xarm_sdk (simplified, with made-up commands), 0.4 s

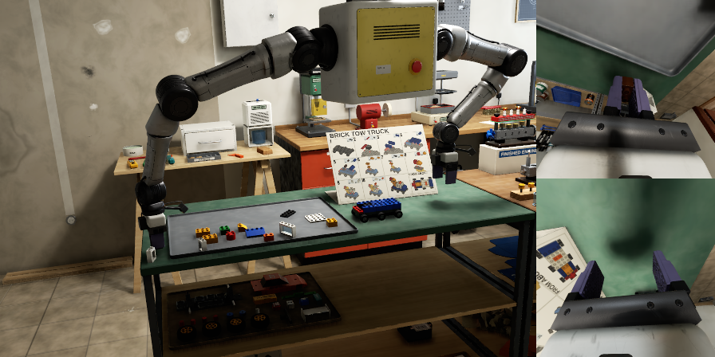R 140 -400 922, 0 0 -100, -98 19 0, 77. L 235 669 856, 0 0 -100, -100 -1 0, 15. Camera -1247 892 1436, 89 -37 -26, -40 -92 -6
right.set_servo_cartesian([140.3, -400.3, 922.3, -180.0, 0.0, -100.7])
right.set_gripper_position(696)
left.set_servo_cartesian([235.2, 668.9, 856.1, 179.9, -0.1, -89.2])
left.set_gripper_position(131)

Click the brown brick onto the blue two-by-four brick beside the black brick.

right.set_servo_cartesian([140.2, -400.2, 922.3, -180.0, 0.0, -100.7])
left.set_servo_cartesian([228.4, 608.5, 890.9, 180.0, 0.2, -82.8])
left.set_gripper_position(1)
